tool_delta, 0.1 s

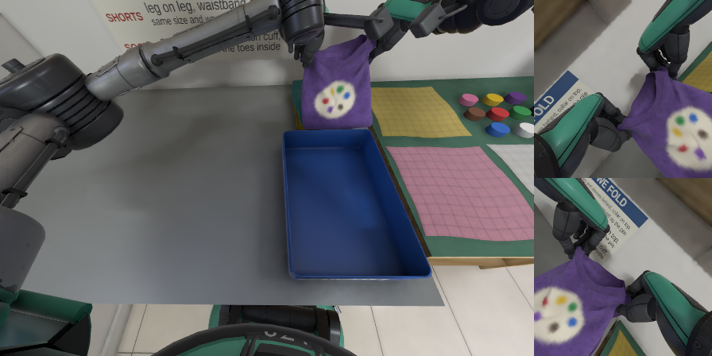R 227 200 462, -8 91 42, -41 -41 81, 0, tips 15 41 125, 20 54 127, 4 47 125, -13 47 122, -28 49 110. L 88 201 453, 5 91 42, -30 42 -86, 0, tips 16 -35 124, 21 -50 126, 2 -48 126, -13 -47 122, -28 -49 109. Base. Head 9 43. Camera 392, -3 84 54, 100 4 0

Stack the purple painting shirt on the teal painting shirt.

R493510534500500500500t503523491i500483494m501495498l500500500 L494489534500500501501t504469486i497521490m503510494r500500500l500499500 B500500500 E499500
